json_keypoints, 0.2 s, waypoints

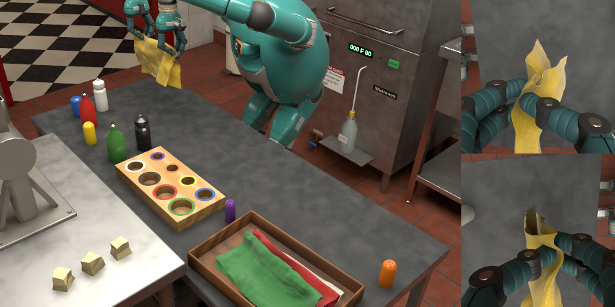R 569 -108 229, 0 0 -100, -100 3 0, 0, tips 0 8 141, 12 19 146, -12 23 145. L 572 94 234, 0 0 -100, 100 -3 0, 0, tips 0 -8 138, 12 -17 145, -12 -16 145. Base. Camera 1407 1387 902, -53 -62 -57, -76 64 0
{"right": {"points": [568.9, -108.5, 349.1, 578.7, -108.5, 229.1, 558.7, -107.9, 229.1], "thumb": [0.0, 7.9, 140.7], "index": [11.5, 18.5, 145.9], "middle": [-11.5, 23.2, 144.6]}, "left": {"points": [571.9, 94.6, 353.5, 582.4, 93.8, 233.5, 562.4, 94.4, 233.5], "thumb": [0.0, -7.8, 137.6], "index": [11.5, -16.6, 145.3], "middle": [-11.5, -15.7, 145.3]}, "base": [0.0, 0.0, 0.000]}

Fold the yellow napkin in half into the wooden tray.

{"right": {"points": [568.7, -108.8, 349.3, 578.6, -108.9, 229.3, 558.6, -108.3, 229.3], "thumb": [0.0, 25.3, 127.5], "index": [11.5, -5.2, 136.1], "middle": [-11.5, 10.3, 140.5]}, "left": {"points": [571.8, 94.6, 353.7, 582.3, 93.7, 233.7, 562.3, 94.3, 233.6], "thumb": [0.0, -20.5, 129.2], "index": [11.5, 2.4, 137.1], "middle": [-11.5, 4.2, 136.2]}, "base": [3.6, 12.8, 0.000]}
